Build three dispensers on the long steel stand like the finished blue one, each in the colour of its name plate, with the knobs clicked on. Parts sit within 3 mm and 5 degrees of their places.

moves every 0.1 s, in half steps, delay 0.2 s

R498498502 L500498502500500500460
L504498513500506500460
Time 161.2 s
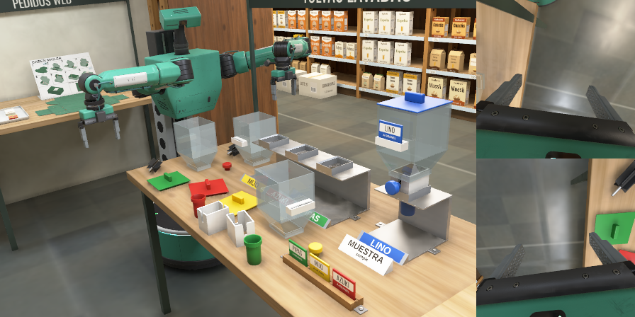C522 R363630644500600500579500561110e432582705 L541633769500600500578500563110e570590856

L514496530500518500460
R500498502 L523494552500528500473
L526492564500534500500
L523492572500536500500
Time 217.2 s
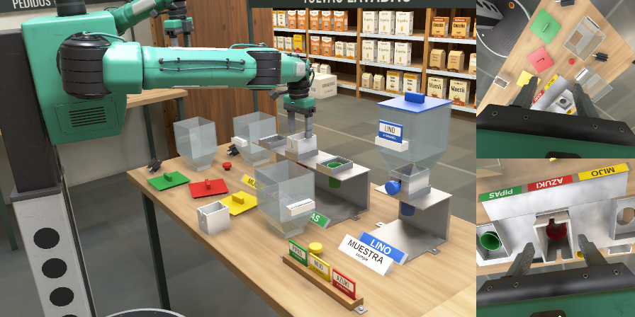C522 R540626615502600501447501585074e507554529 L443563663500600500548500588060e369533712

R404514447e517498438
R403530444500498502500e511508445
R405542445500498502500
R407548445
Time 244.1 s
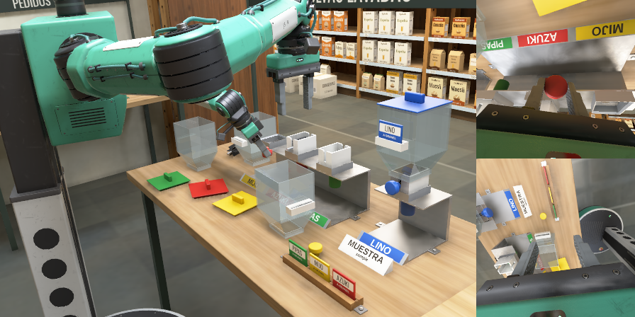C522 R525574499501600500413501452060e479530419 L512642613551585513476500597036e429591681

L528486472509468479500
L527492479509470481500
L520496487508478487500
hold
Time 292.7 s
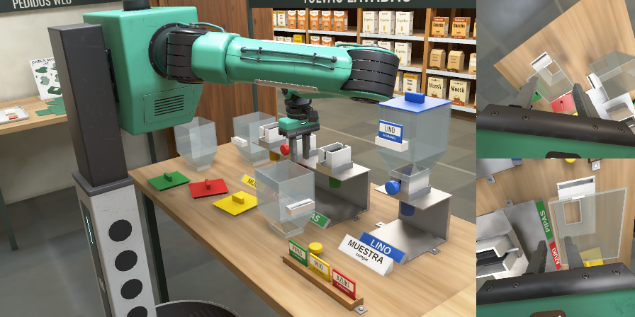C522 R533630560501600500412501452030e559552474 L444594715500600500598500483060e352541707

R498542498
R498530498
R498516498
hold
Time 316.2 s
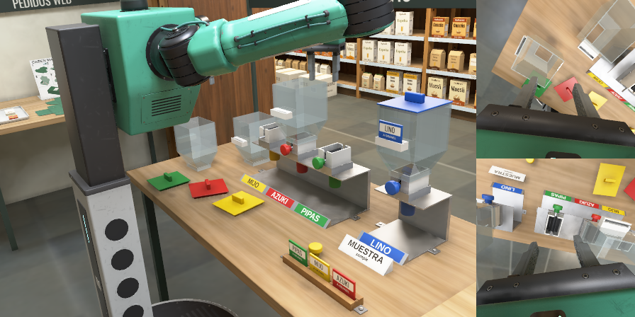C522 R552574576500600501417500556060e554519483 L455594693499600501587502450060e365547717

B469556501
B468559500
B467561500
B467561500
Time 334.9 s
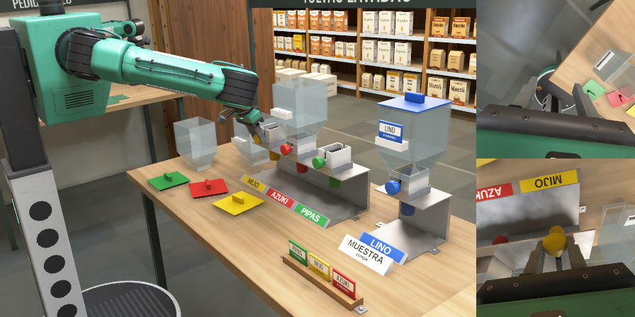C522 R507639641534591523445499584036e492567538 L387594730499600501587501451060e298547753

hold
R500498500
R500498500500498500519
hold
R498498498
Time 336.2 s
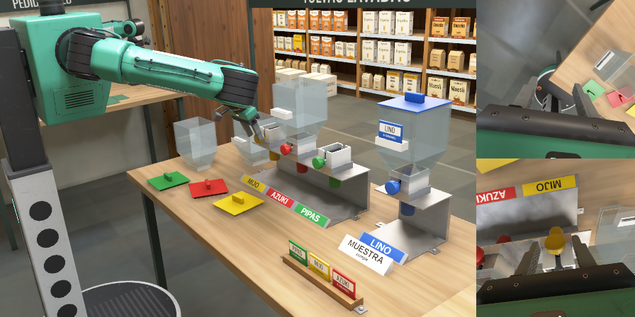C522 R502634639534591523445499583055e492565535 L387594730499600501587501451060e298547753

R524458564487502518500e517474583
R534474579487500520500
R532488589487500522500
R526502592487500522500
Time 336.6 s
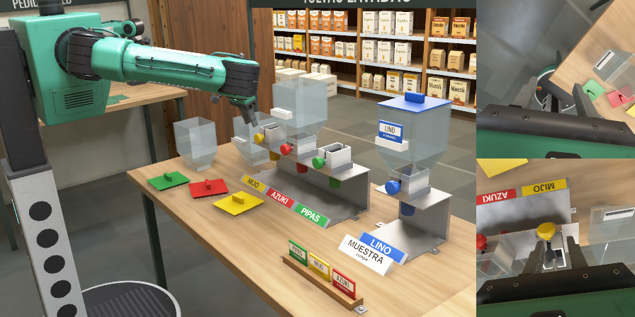C522 R500624643527594519445499584038e494560543 L387594730499600501587501451060e298547753

R518512591487500520500
R514516593487502518500
R510514590490502517500
R511512584492500513500
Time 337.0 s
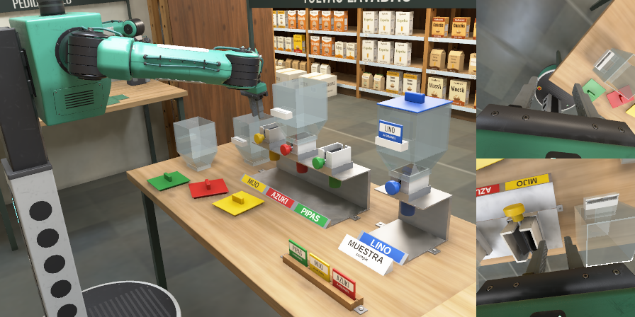C522 R508623664510599508446499584030e494560567 L387594730499600501587501451060e298547753

R510512562495500507500
R507514539
R504510515
hold
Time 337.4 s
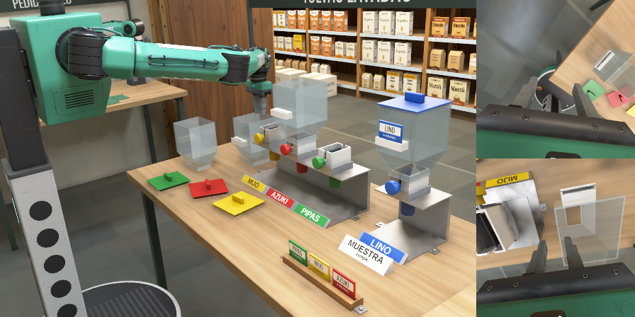C522 R510626682500600501446499584030e487562591 L387594730499600501587501451060e298547753

hold
hold
R503522496500500498500e495504509
R505546497501502496500
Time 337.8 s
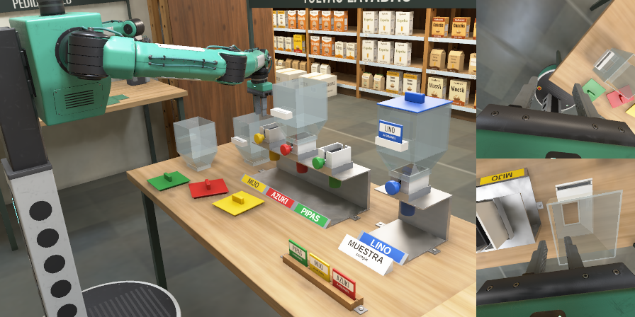C522 R510627684500600501446500584030e485562594 L387594730499600501587501451060e298547753

R505558497
R503554496
R501542496500500498500
R501530496
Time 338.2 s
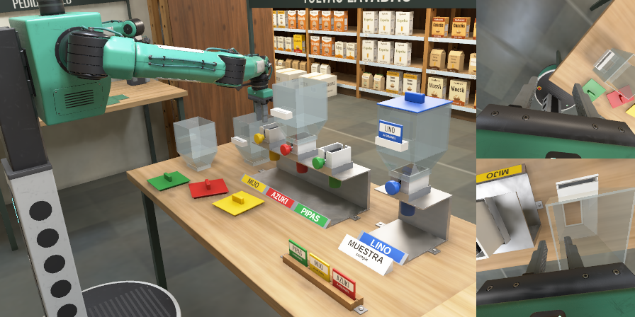C522 R511635684502600501447500585030e484565595 L387594730499600501587501451060e298547753

R498516498
hold
hold
R501496496
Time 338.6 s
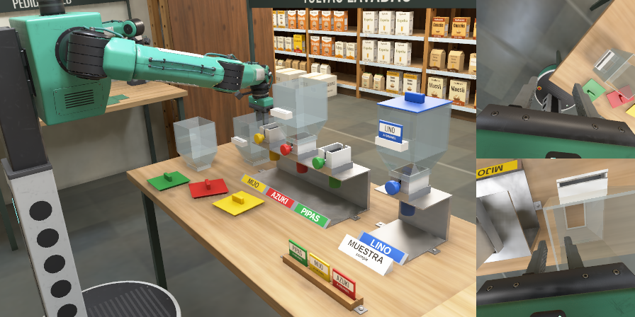C522 R511642684503600501447501585030e483569596 L387594730499600501587501451060e298547753

hold
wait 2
R501496496
hold
hold
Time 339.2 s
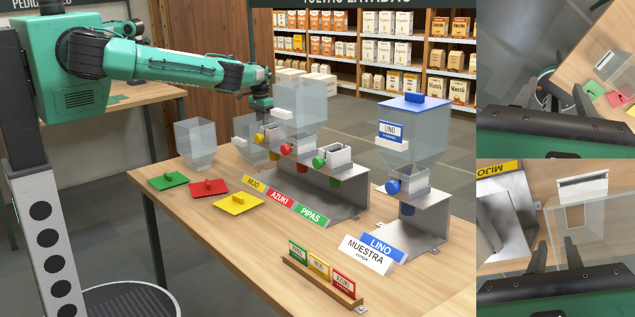C522 R512642684503600501447501585030e483569596 L387594730499600501587501451060e298547753

R499498496
hold
R499498496500500500470
hold
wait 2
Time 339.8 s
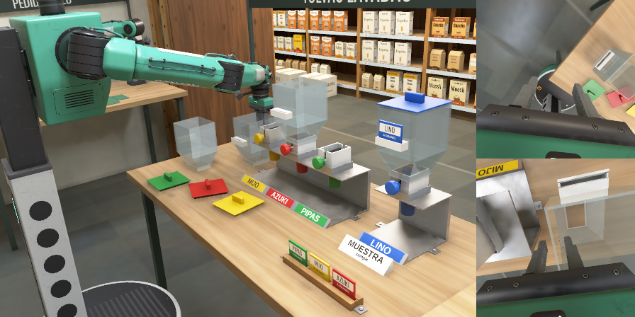C522 R512642684503600501447501585023e483569595 L387594730499600501587501451060e298547753

R497486495
R493464493
R486434486
R471410474e529456462
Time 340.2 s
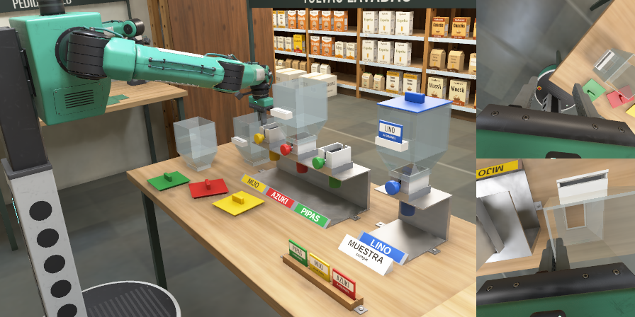C522 R512642684503600501447501585003e483568595 L387594730499600501587501451060e298547753

R463400459
R459398448
R458404440
R459408432
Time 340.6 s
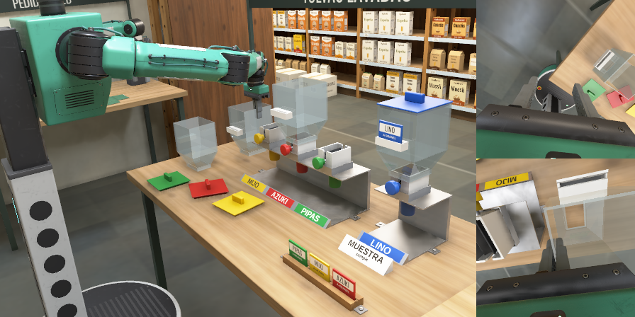C522 R507626679503600500447502585003e489561587 L387594730499600501587501451060e298547753

R464414424
R469418419e518462426
R470426411
R475432404
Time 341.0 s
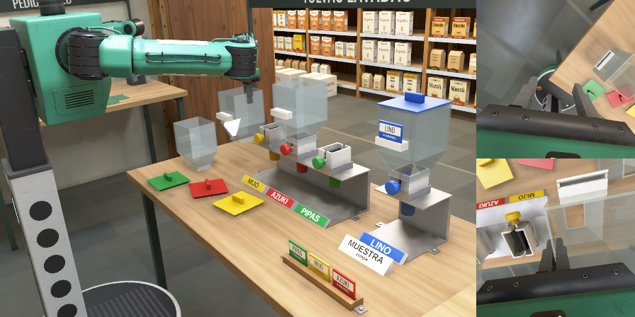C522 R499608666503600500447501585003e494554572 L387594730499600501587501451060e298547753

R479438398
R484444393
R491454390
R495458388e488484395
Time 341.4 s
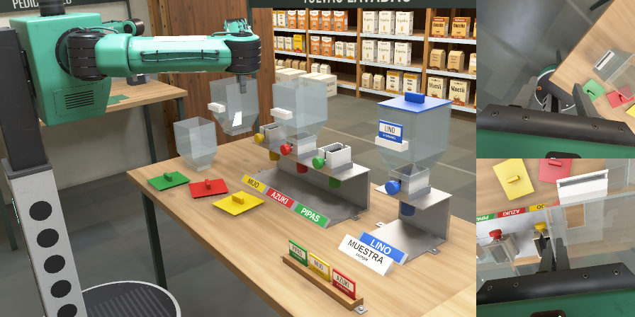C522 R494595647503600501447501585003e496547553 L387594730499600501587501451060e298547753

R499464387e482484397
R501468387e475484390
R505474386500498502500e468490391
R510474384e462490394
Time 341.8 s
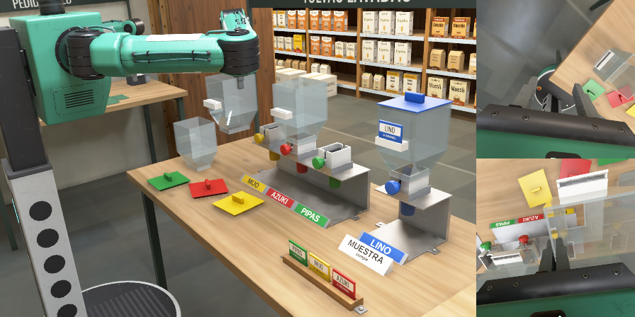C522 R493586624503600501447501585003e494544532 L387594730500600501587501451060e298547753

R514478385e454494393
R518478385e448494394
R524482386e443494401
R527486387
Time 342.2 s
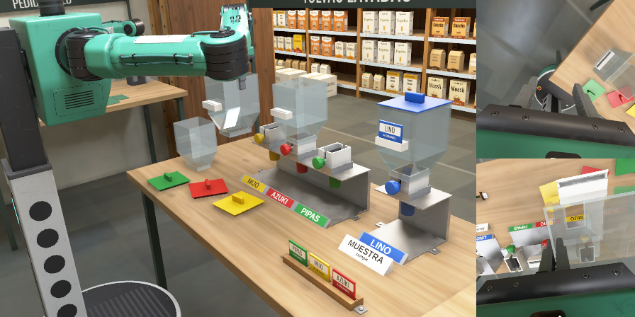C522 R494583604502600500446501584003e486542509 L387594730499600501587501451060e298547753

R533486391
R539488394
R550490398
R559494405502500502500
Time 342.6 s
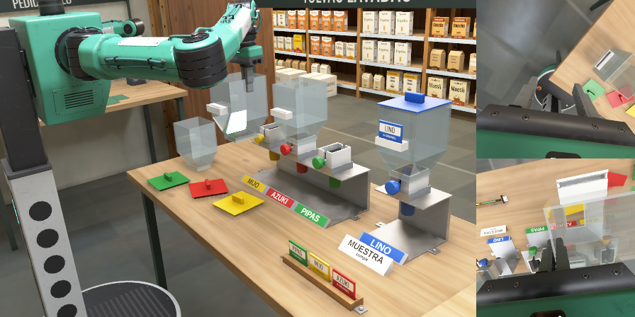C522 R501579578502600500446501584003e474541490 L387594730499600501587501451060e298547753

R574496417
R588498435
R598500459
R607502484
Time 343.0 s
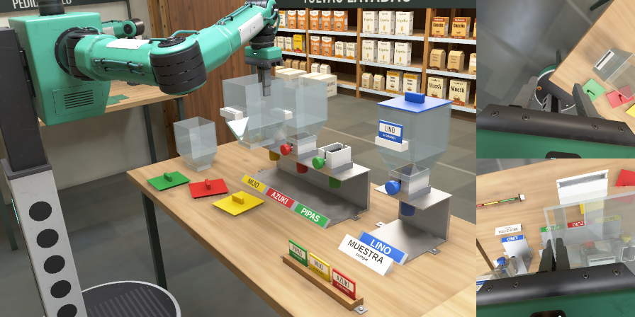C522 R511579560501600501446500584003e465541480 L387594730499600501587501451060e298547753

R610504505e555500556
R610506523e561500569
R606506535e566498582
R603506544
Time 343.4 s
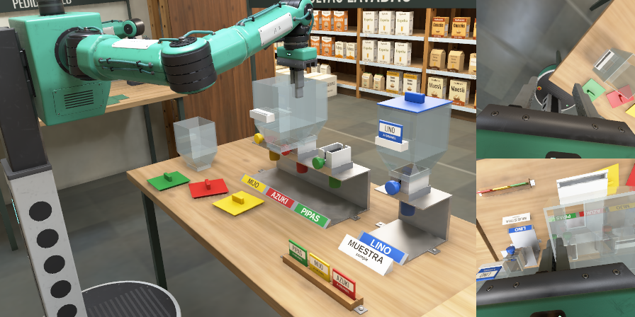C522 R536580553501600500446500584003e471541487 L387594730499600501587501451060e298547753

R598506552
R591510557
R574510552
R553510541
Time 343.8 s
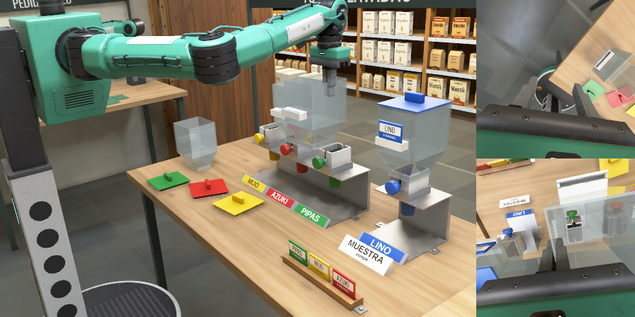C522 R558582560501600500446500584003e484541504 L387594730499600501587501451060e298547753

R529506526
R508500513502500500500
hold
hold
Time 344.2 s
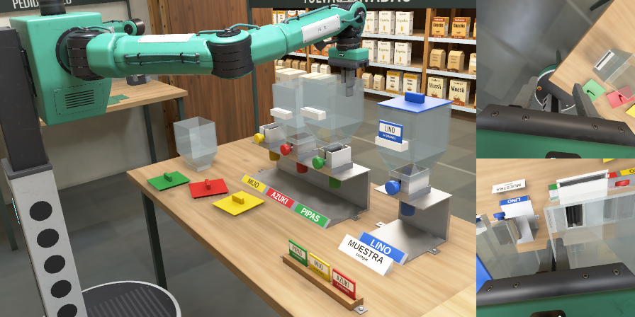C522 R570585568501600500446501584003e490542519 L387594730499600501587501451060e298547753

hold
hold
hold
R495496503
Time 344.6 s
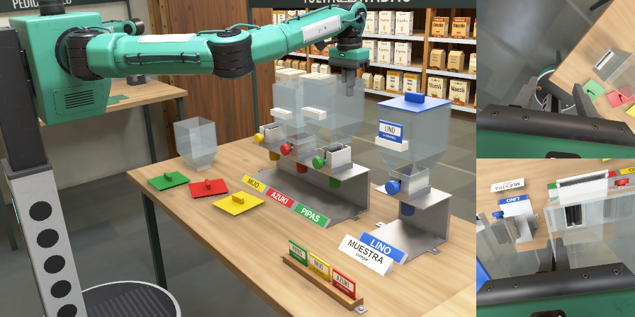C522 R570585569501600500446500584003e491542519 L387594730499600501587501451060e298547753

hold
R495496503
hold
hold
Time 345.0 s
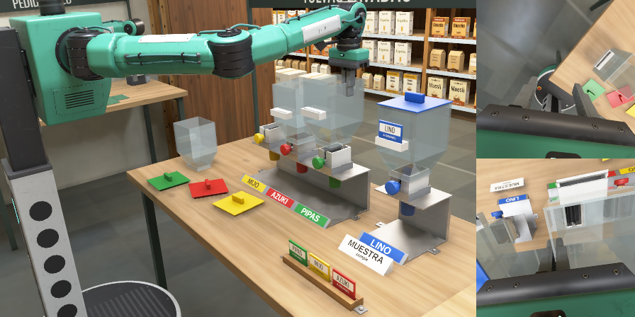C522 R570585569501600500446500584003e491542520 L387594730499600501587501451060e298547753

R496496499
R498506502502502500500
R502518502502502498500
R502526500e503506506
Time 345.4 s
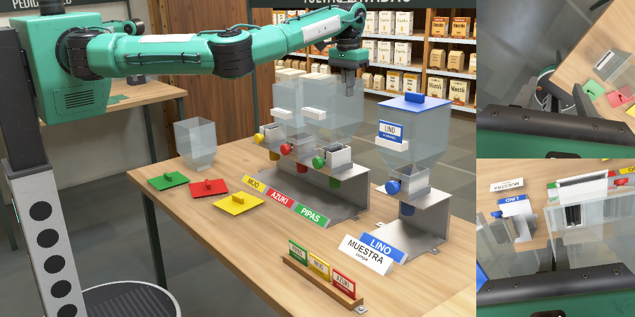C522 R570585569501600500446500584003e491542520 L387594730499600501587501451060e298547753

R498524500e503504506
R496520499
R496516499
R496508499
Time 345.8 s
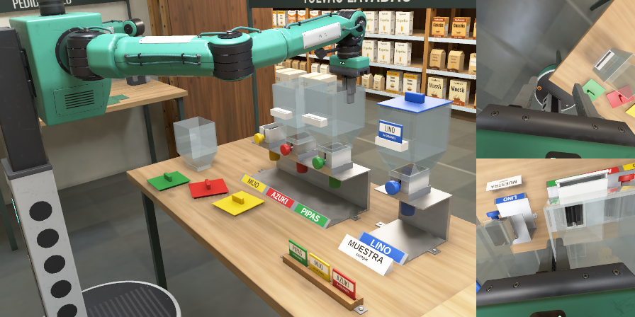C522 R571591570502600501447501585003e491544520 L387594730499600501587501451060e298547753

hold
hold
R498500500500500500517
hold
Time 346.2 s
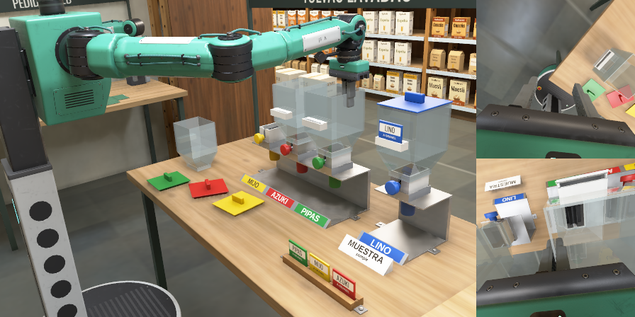C522 R571593570502600501447501585003e490545519 L387594730499600501587501451060e298547753

hold
hold
R496486499
R496468499
R496448499502502500500
